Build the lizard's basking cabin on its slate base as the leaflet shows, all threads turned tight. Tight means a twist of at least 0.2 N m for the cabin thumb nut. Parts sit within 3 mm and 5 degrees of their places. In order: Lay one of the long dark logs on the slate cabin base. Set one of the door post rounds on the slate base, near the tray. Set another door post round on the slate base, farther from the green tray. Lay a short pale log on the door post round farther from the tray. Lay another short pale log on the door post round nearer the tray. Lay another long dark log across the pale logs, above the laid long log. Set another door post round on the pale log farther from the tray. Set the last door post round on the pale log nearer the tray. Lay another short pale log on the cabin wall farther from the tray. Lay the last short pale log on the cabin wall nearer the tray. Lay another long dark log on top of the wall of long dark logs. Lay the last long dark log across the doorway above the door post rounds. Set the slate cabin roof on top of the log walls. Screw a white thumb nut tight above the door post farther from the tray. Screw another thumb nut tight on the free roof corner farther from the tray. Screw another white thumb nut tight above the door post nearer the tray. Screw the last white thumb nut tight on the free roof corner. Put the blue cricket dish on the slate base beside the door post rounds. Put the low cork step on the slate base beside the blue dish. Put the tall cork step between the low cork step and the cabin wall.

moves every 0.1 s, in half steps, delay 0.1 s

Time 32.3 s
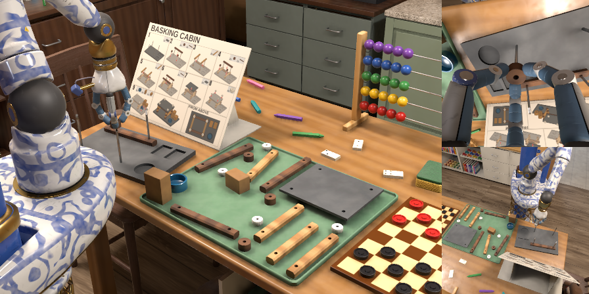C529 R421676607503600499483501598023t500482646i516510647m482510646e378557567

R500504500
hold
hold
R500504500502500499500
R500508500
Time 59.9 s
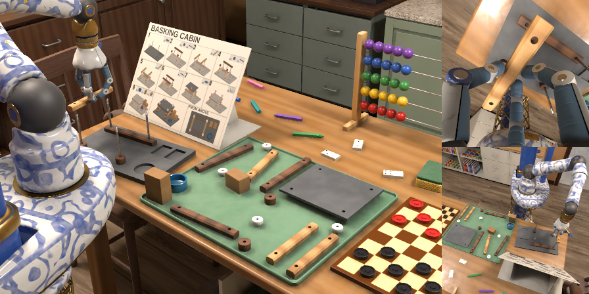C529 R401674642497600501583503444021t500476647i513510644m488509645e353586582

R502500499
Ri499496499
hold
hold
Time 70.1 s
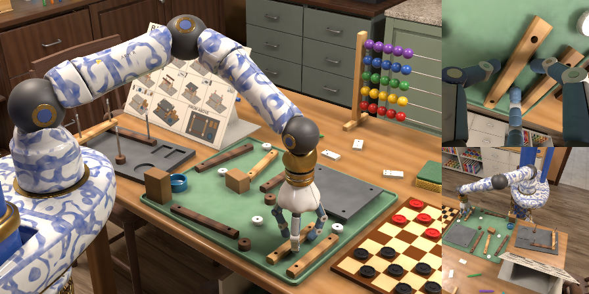C529 R531707514500600500573500432046t500469647i527516647m473515647e476606559

hold
Rt500503500i498498500m502499500
Rt500505500i496497500m504498500
Rt500505500m504498500
Rt500505500i496498500m504498500
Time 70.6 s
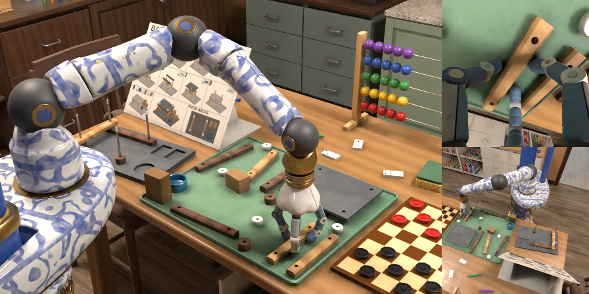C529 R531707514500600500573500432041t500472647i525515647m475514647e476606559

Rt500505500i496498500m504497500
Rt500505500i496498500m504497500
Rt500501500i496497500m504497500
Ri496497500m500500499
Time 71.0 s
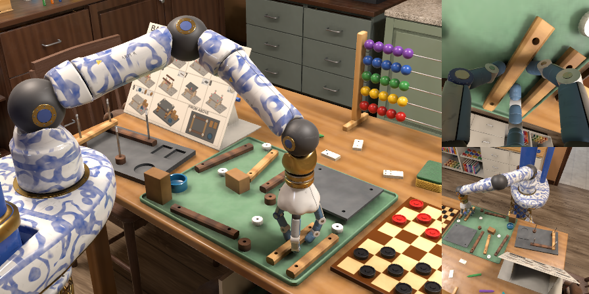C529 R531707514500600500573500432031t500477647i520512647m480512647e476606559

Ri495497500m499500500
Rt500500499i495496499
Ri494496499
Ri495496499
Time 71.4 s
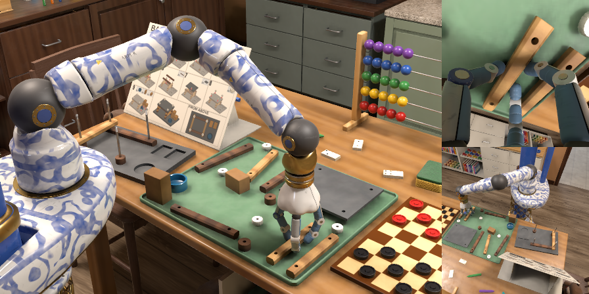C529 R532707514500600500573500432030t500475647i517511647m479512647e476606559

Rt500505498i497497498m505497498
Rt500509497i494495496m509495496
hold
Ri496495497m504497498
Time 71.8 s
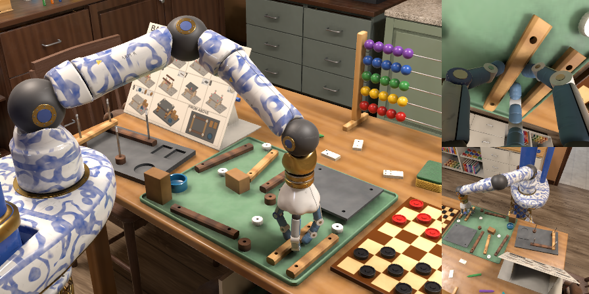C529 R531707514500600500573500432024t500476646i513510646m484510645e476606559

Rt500507498i497494498m500497500
Rm499496500
Ri498493498
R500496500
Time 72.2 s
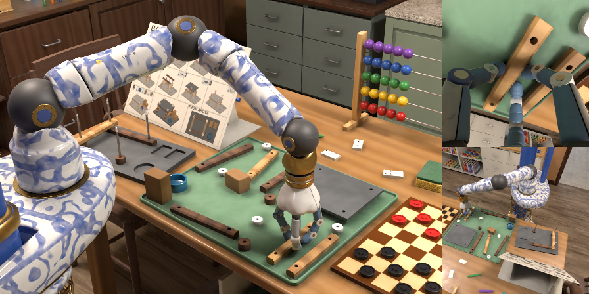C529 R531707514500600500573500432023t500476647i512510646m484510645e476606559

R500484500e496500508
R497468502i499493498e491488512
R488452514e482468516
R476444528e470454527
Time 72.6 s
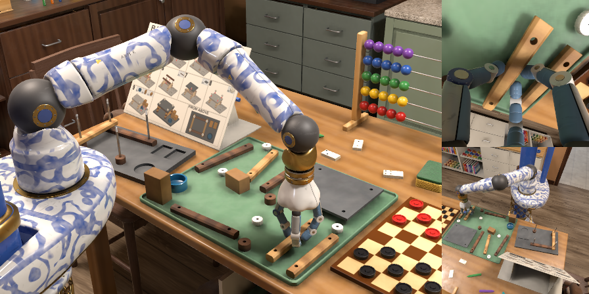C529 R531704514500600500573500432023t500476647i512509646m484510645e475605560

R454450549e455450546
R437460569500498503500t500508497i500493499m499496500e441450561
R427470579e430452564
R423476584500496503500e426456562
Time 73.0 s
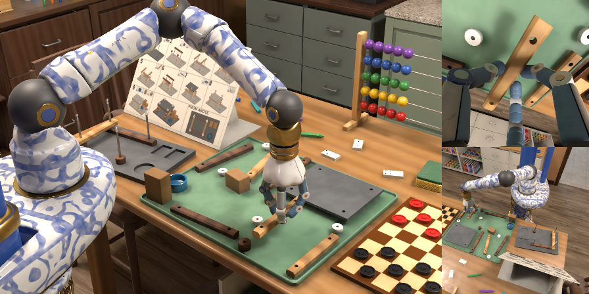C529 R521693525500600500574500432023t500476647i513509646m484510645e462592572

R423480584e423462557
R423482584501498502500e418462551
R421482586500496503500e415464543
R422482583e413468540
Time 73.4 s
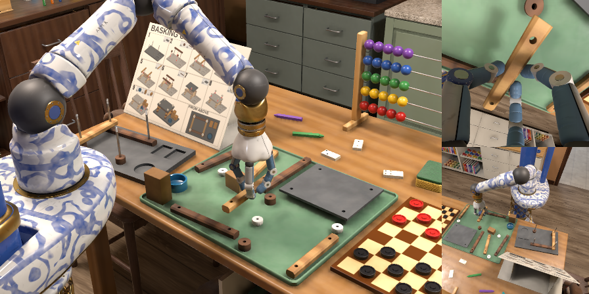C529 R507689541501600500575500434023t500476647i513509646m484510645e449586581

R421482586501496504500e407472536
R421482586e405474530
R425482583501496502500e405474523
R423482584e403476517
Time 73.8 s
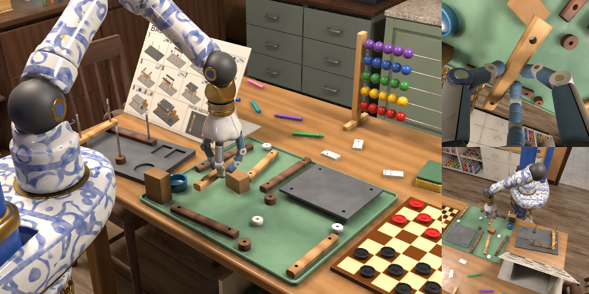C529 R490685558499600500576501436023t500476647i513509646m484510646e429579588

R423482584500496503500e403482510
R424482582e406486505
R425480583502496503500e407488499
R425482583
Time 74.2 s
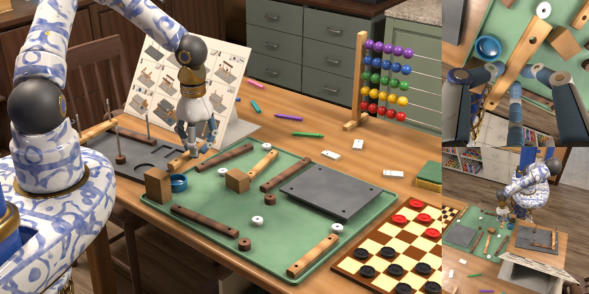C529 R474681576499600500578501438023t500476647i513509646m484510646e408575591

R423482584501496502500
R424482582
R425480583501498502500e423502487
R425482583501496502500e429506488
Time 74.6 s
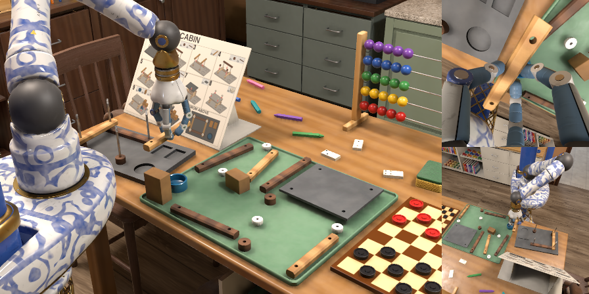C529 R458677593499600500580501439023t500476647i513509646m484510646e389573589

R423482584e435508486
R424482582502498503500e444508484
R432482576502498503500
R442488566
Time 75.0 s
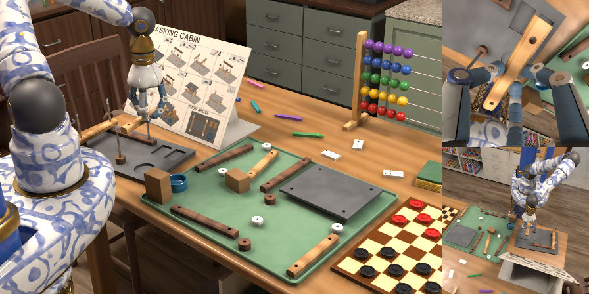C529 R442673611498600501581502441023t500476647i513509646m484510646e374574586

R462502543
R483516520
R495514506
hold
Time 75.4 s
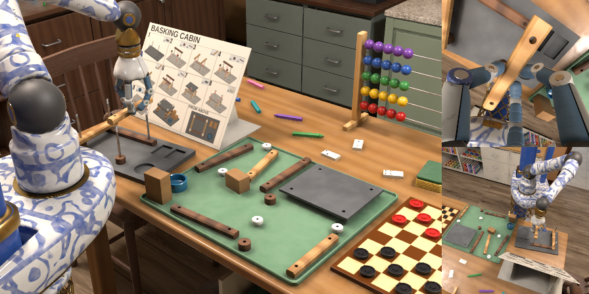C529 R433674620497600501581503442023t500476647i513509646m484510645e369577585

hold
hold
hold
R502506499500500503500
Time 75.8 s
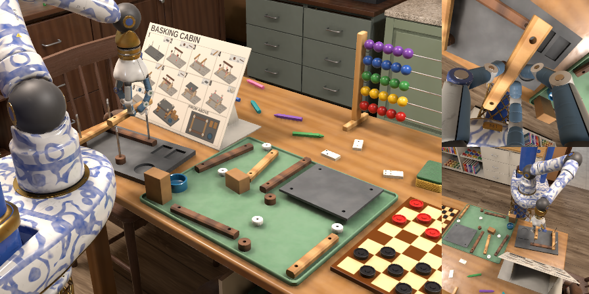C529 R432674620497600502581503442023t500476647i513509646m484510645e369577585

R502512499499500506500
R502512499
R500508500
R500506500
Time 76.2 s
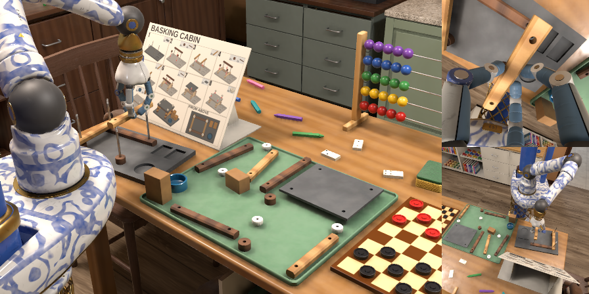C529 R433676620495600501581505442023t500476647i513509646m484510645e371577587

R500508500
R502510499
R502508499
R500504500
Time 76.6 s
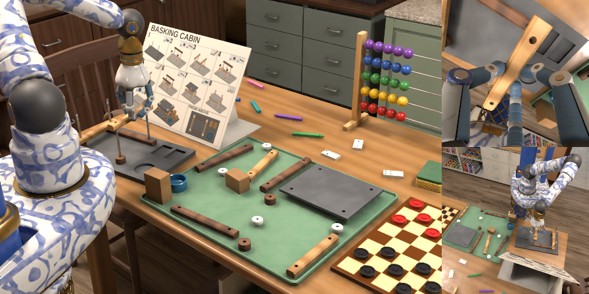C529 R433678620495600501581505442023t500476647i513509646m484510645e372578587

hold
R500500500
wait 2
R500504500
R500508500
